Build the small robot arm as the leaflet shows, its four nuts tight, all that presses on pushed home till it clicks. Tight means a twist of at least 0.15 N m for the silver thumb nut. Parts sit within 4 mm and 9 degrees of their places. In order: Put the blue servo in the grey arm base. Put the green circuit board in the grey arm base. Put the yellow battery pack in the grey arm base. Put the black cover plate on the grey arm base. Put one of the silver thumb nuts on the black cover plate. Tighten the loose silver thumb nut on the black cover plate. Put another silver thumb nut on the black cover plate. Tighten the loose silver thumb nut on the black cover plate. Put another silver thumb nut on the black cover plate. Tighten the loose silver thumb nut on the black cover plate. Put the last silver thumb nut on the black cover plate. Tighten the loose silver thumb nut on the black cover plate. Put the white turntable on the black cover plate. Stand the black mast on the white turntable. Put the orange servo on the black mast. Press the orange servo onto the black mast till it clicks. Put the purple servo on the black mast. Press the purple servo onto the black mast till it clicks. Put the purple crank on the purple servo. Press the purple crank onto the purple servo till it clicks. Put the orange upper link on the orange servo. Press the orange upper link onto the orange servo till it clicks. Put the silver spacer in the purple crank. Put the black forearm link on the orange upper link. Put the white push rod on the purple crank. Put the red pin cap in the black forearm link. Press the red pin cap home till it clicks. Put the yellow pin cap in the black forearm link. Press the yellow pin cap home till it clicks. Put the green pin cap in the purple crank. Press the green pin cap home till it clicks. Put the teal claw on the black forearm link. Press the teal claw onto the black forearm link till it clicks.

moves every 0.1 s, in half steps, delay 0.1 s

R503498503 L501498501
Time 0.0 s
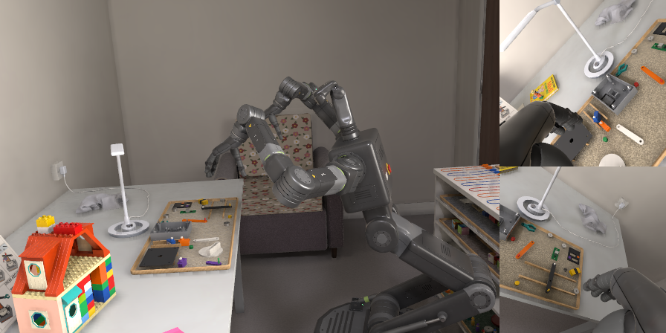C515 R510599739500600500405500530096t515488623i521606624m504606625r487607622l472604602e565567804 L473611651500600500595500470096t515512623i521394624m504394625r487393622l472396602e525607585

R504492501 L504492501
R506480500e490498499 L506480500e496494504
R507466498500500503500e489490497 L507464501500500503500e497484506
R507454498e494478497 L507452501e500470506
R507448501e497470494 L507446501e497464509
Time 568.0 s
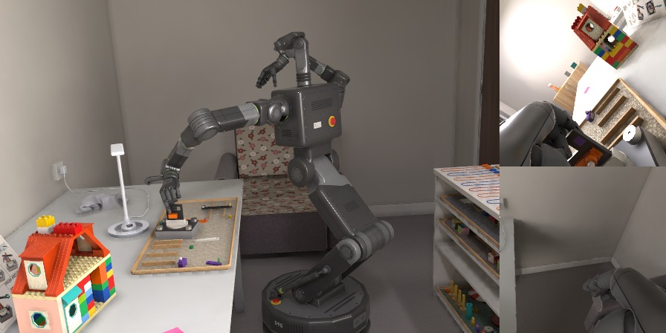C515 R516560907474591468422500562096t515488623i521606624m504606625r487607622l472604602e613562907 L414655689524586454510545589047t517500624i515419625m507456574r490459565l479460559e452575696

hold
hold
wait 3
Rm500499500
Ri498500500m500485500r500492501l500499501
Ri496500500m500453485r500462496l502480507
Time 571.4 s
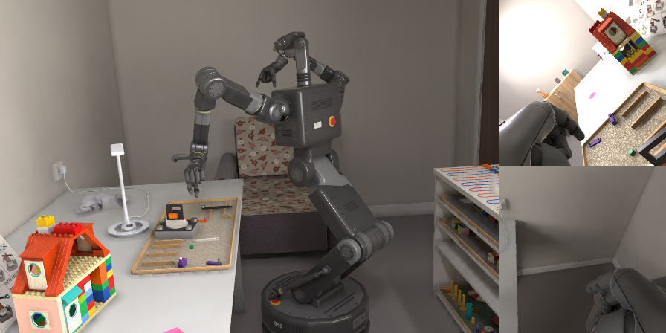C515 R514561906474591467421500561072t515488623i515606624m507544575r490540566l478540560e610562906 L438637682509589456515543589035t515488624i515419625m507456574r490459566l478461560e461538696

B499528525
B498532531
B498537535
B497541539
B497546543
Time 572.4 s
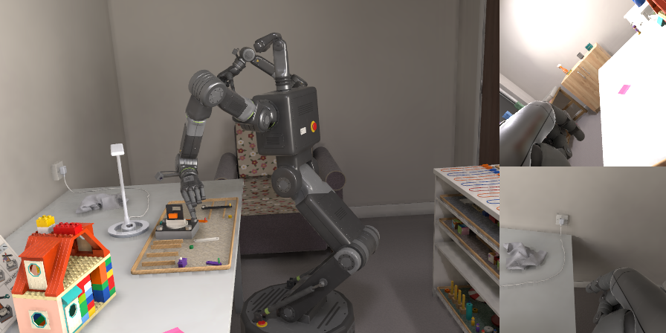C515 R457561855485591461407500537072t515488623i515606624m507544575r490540566l478539560e550562882 L445637619521589460490543590035t515488624i515419625m507456574r490459566l478461560e464538639

B495565561
B495567563
B494568564
B494568566
B494568565
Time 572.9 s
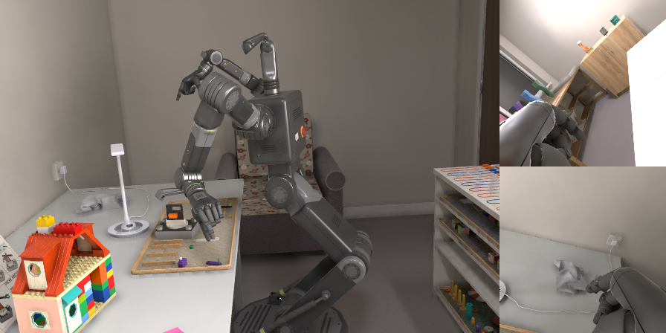C515 R423561803494591459401500515072t515488623i515606624m507544575r490540566l478539560e507562850 L465637570529589466470543585035t515488624i515419625m507456574r490459566l478461560e479538594

B494568565
B494569564
B495568564
B495565562
B495564561
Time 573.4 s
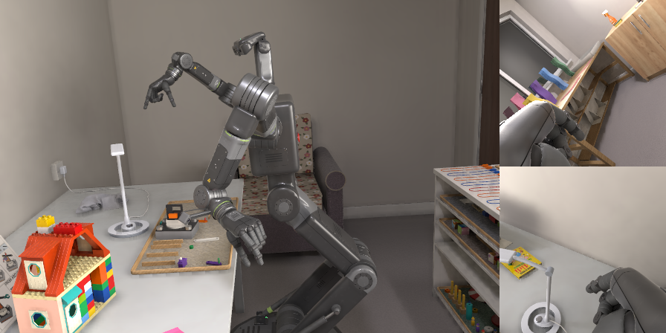C515 R401560741504591459400500491072t515488623i515606624m507544575r490540566l478539560e470562808 L497638525537589474451542576035t515488624i515419625m507456574r490459566l478461560e505538552

B495562559
B495560556
B495556553
B496552549
B497548546
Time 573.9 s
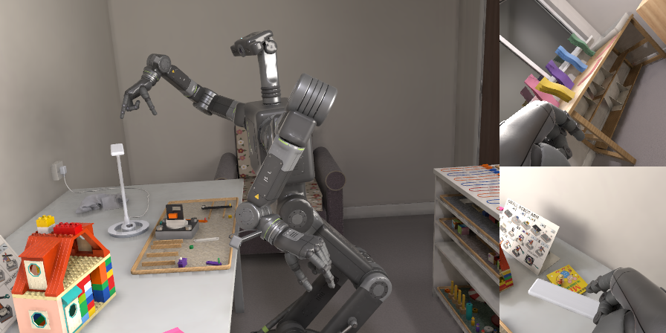C515 R394560682513591461405500470072t515488623i515606624m507544575r490540566l478539560e448562763 L534638493541589483436542564035t515488624i515419625m507456574r490459566l478461560e536538520

B497544541
B498540538
B498535533
B498530529
B499525524
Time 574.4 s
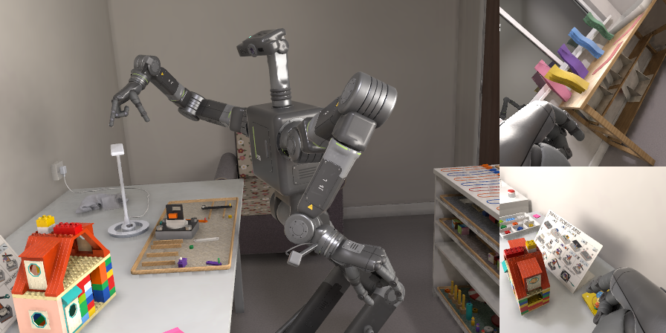C515 R397560641518591463410500456072t515488623i515606624m507544575r490540566l478540560e438562729 L563638475543589489427542553035t515488624i515419625m507456574r490459566l478461560e561538502

B500519519
B500514513
B499509508
hold
hold
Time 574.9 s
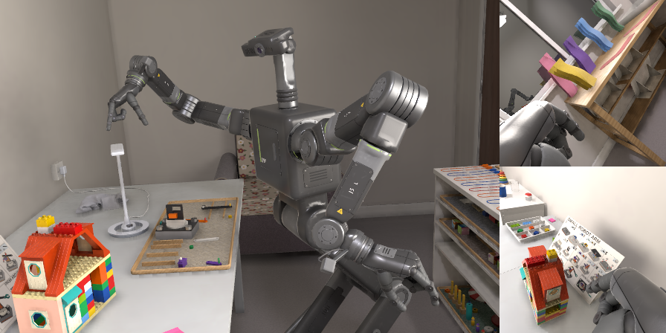C515 R399560625521591464413500450072t515488623i515606624m507544575r490540566l478539560e435562715 L577638469544589492423542548035t515488624i515419625m507456574r490459566l478461560e573538496

hold
hold
hold
hold
hold
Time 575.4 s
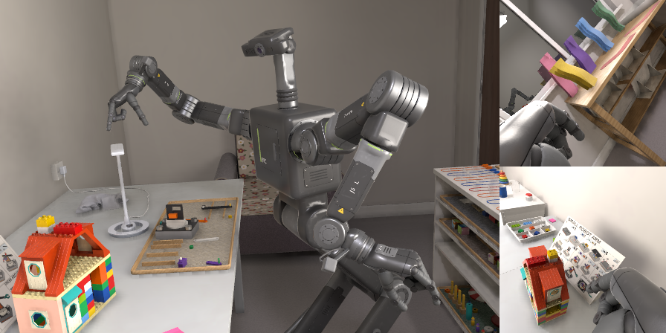C515 R400560625521591464413500450072t515488623i515606624m507544575r490540566l478539560e435562714 L577637469544589492423543548035t515488624i515419625m507456574r490459566l478461560e573538496

hold
R499502501
R506516497501504496500t500506502i500495502
R514534491505506491500t500511502i500489502
R531548479508512486500t500511501i500489501
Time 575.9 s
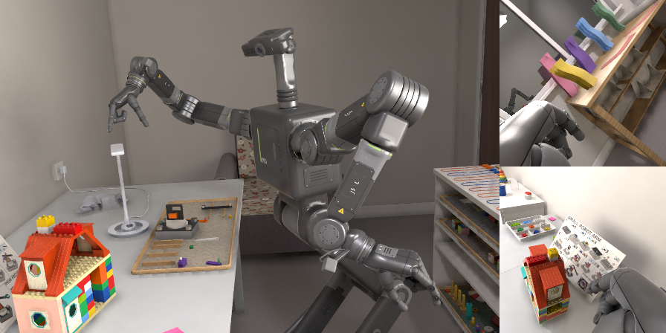C515 R401563624522591464412502452067t515491624i515602625m507544575r490540566l478540560e435562715 L577638469544589492423542548035t515488624i515419625m507456574r490459566l478461560e573538496

R543554466511518483500t500511500i500488500
R555556453515522478500t500509499i500490499
R562554446516524477500t500510500i500489500
R565554443518526478500t500512500i500488500
R561552448518528481500t500511500i500488500
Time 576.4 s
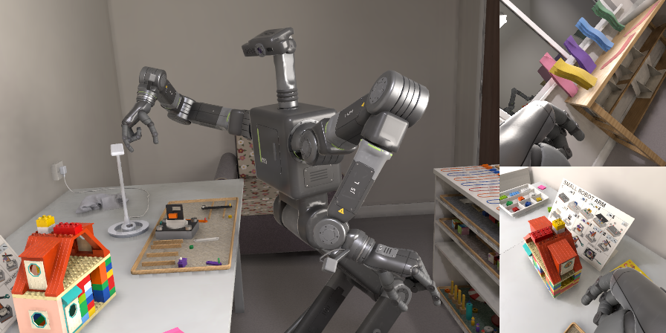C515 R414576614532590470408522469040t515508625i515583625m507544575r490540566l478540560e431562709 L577638469544589492423542548035t515488624i515419625m507456574r490459566l478461560e573538496

R557554455518530484500t500510500i500488500e474480434
R554560463518532487500t500509500i500495500e479480438
R549570472520532491500t500509500i500495500
R542576482520532494500t500503499i500494499m500500499r500500499
R535590492520532497500t502518495i503477494m500500497r500500497l501500498
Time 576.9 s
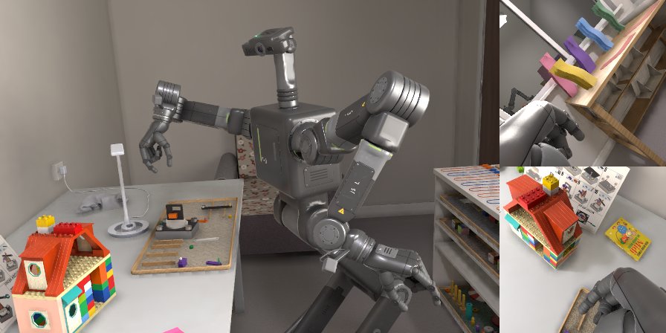C515 R428592603535591476407536500018t515524625i515570625m507544575r490540566l478540560e425558693 L577638469544589492423542548035t515488624i515419625m507456574r490459566l478461560e573538496

R528598505518530501500t500501500i500499500m499500500r500500499l501500500
R520604514519526507500t501514497i501490497m500500499r500500499l500500499
R513606521517522508500t499494502i498511503m500500501r500500502l500500501
R508608527516518510500r500500501
R504606531514512514500e492540479
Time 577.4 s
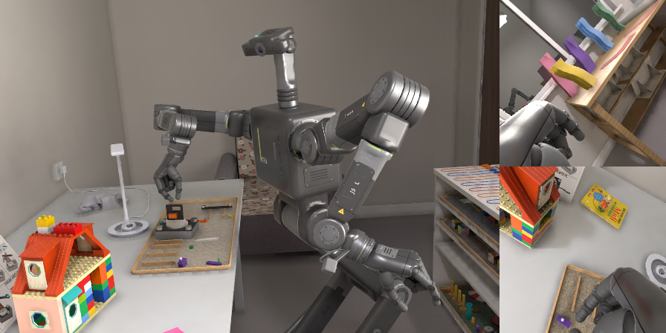C515 R434619606527595484409530527005t516532623i516561624m506544574r490540566l479539559e421565682 L577638469544589492423542548035t515488624i515419625m507456574r490459566l478461560e573538496

R499606533513508515500
R499606533512506517500
R498606531512502520500
R496604530510498521500
R498594523510496521500
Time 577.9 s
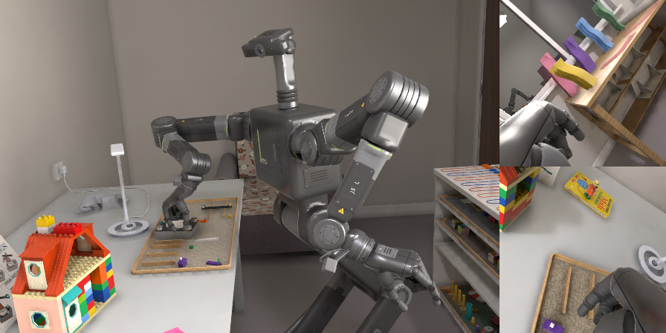C515 R434647614512599494407513535014t515527624i515567626m506544574r490540566l479539559e419577678 L577638469544589492423542548035t515488624i515419625m507456574r490459566l478461560e573538496

R499582516510494518500
R500562508507494513500
R499546504503496508500
R497524503
hold
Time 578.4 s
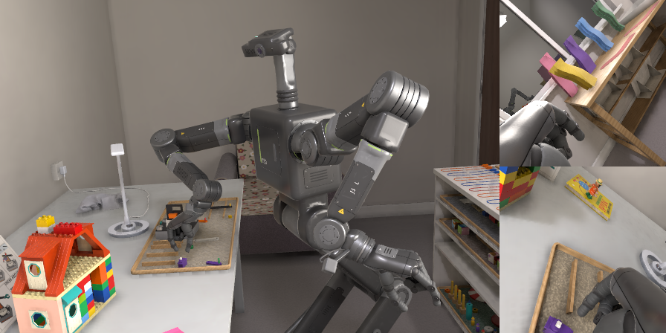C515 R433664617500600500405500531014t515527624i515567626m506544574r490540566l479539559e420588672 L577638469544589492423542548035t515488624i515419625m507456574r490459566l478461560e573538496

R499500501
hold
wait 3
R496500502
hold
hold
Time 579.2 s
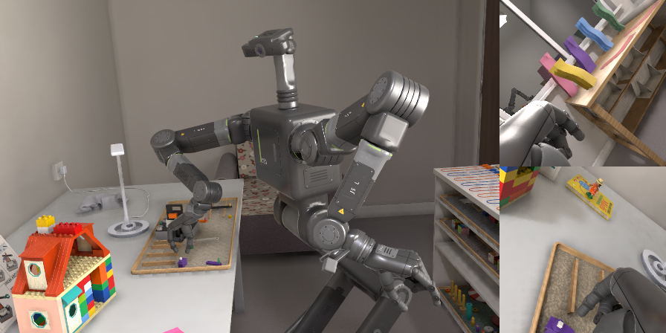C515 R433664617500600500405500531014t515527624i515567626m506544574r490540566l479539559e420589671 L577638469544589492423542548035t515488624i515419625m507456574r490459566l478461560e573538496

hold
R503510503
R506522506
R506524506500502497500
R502518504
R499514501500500500500
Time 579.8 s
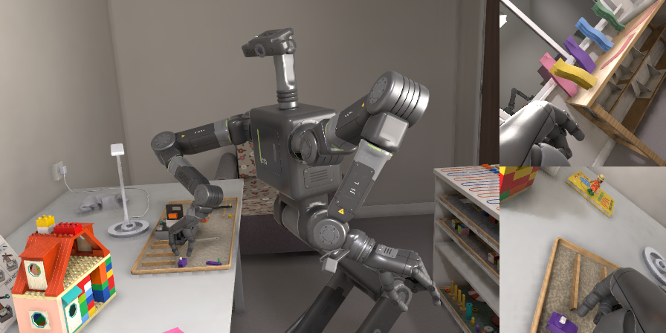C515 R434668617500600500405500532014t515527624i515567626m506544574r490540566l479539559e420591671 L577638469544589492423542548035t515488624i515419625m507456574r490459566l478461560e573538496

R499516501
R500514500
R499510501
R499504501
hold
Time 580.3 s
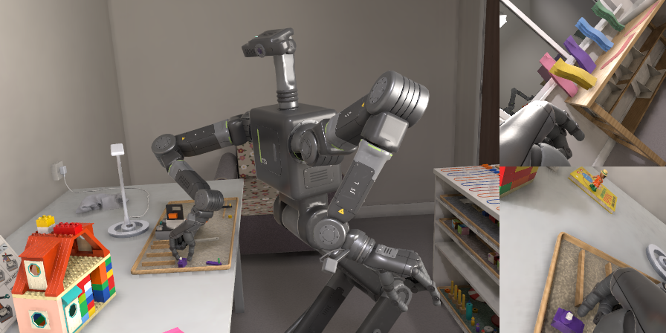C515 R434672617500600500405500532014t515527624i515567626m506544574r490540566l479539559e420593671 L577638469544589492423542548035t515488624i515419625m507456574r490459566l478461560e573538496

hold
Rt500506500i500494500
hold
Ri500494500
Rt500504500i501494500
Rt500504500
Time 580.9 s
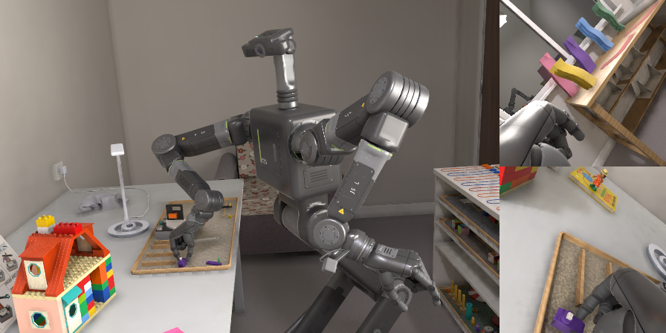C515 R434672617500600500405500532006t515532624i515562626m506544574r490540566l479539559e420593671 L577638469544589492423542548035t515488624i515419625m507456574r490459566l478461560e573538496

Rt500505499i501493498
Rt501515494i502484493m500500498r500500498l500500498
Rt503525489i505475488m500500497r500500497
R499498501t503528488i505474488m500500497r500500497l501500497
R499492501m500500497r500500497
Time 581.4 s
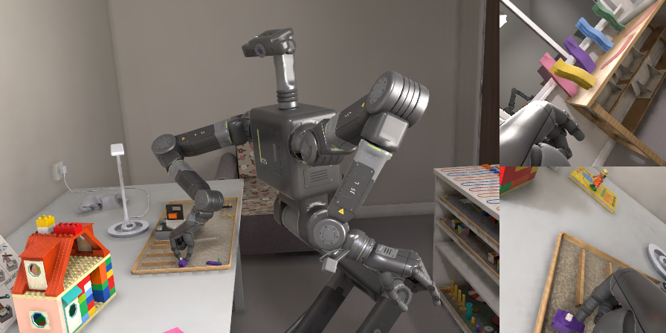C515 R434672617500600500405500532003t515533624i516558625m506544572r490540564l479540558e420593671 L577638469544589492423542548035t515488624i515419625m507456574r490459566l478461560e573538496

R499486501m500500497r500500497l501501498
R499480501i505474488m500500497r500500497l500500498
R499478501m500500497r500500497l500500498
R499476501
R500480500t504527489m500500497r500501497l500501498
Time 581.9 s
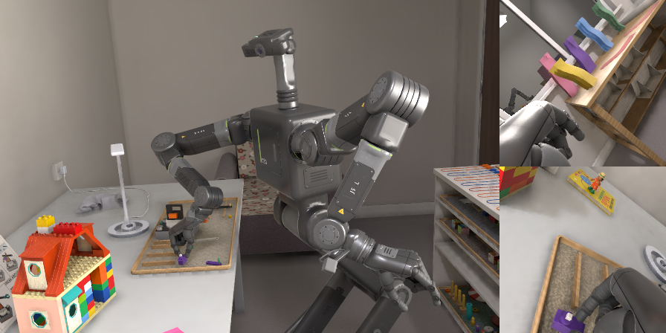C515 R434669617500600500405500532002t515534624i516558625m507544568r490540560l479540555e420591671 L577638469544589492423542548035t515488624i515419625m507456574r490459566l478461560e573538496

hold
Rm500500497l500501498
hold
Rm500501498r499501499l500501499
R499498501499500499500
